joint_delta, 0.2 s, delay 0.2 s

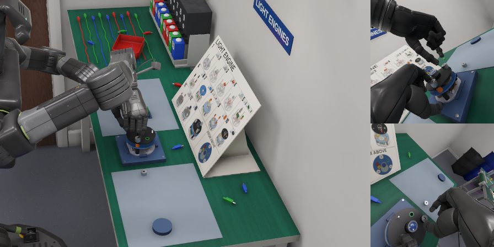R joints 129 5 -114 94 106 -104 158, 464 -58 111, 0 0 -100, 17 -99 0, 11, tips 15 28 124, 15 66 126, 6 43 74, -10 40 66, -21 39 60. L joints 52 45 -53 131 34 -46 30, 463 25 61, 36 -40 -84, -56 63 -54, 29, tips 15 -16 124, 15 -77 125, 6 -44 74, -10 -40 66, -21 -39 60. Torso joints 178. Base. Camera 164 -1469 1246, 24 76 -60, 97 -25 8

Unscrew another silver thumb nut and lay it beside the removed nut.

R478497490506484518516501t500501500i500500500m500500500r500500500l500500500 L501500498498502497499498t500500500i500504500m500500501r500501500l500499500 B500500500
